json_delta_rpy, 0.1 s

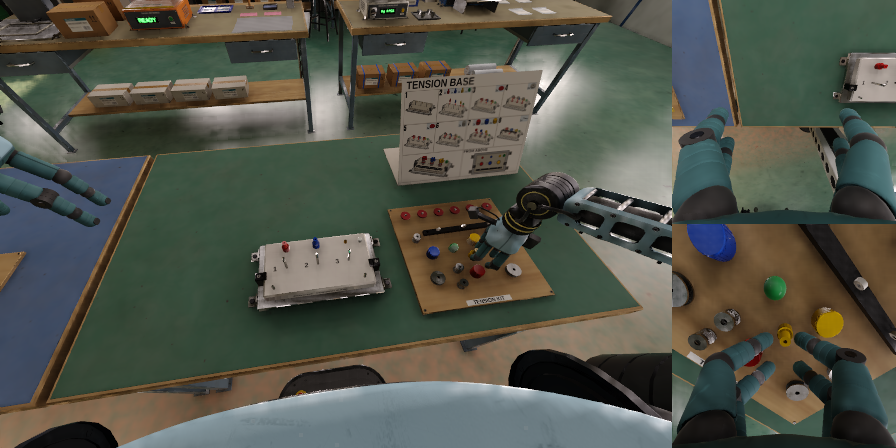R 362 -417 30, 0 0 -100, 72 -69 0, 21, tips 18 -19 131, 19 18 131, -19 18 131, -19 -18 131. L 378 361 311, 0 0 -100, 0 -100 0, 112, tips 19 66 131, 19 -66 131, -19 -66 131, -19 66 131. Base. Camera 124 -10 570, 57 -8 -81, -13 -99 0

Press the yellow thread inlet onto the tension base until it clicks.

{"right": {"grip": 0.11}}
